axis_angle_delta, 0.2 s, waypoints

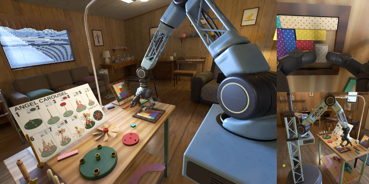R 624 -184 45, 5 0 -100, 99 9 5, 17, tips 0 -24 158, 30 107 170, 0 16 160, -30 106 171. Base. Camera 91 484 493, 62 -71 -35, -77 -64 -7

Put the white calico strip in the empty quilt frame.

position: -0.3 -0.4 -0.4; rotation: -0.49 0.75 0.44 0.5; gripper: 0.2; thumb: 0.0 0.3 -0.1; index: 0.0 -0.1 0.1; middle: 0.0 -0.3 -0.2; ring: 0.0 0.0 0.0
base: 0.0 0.0 0.0
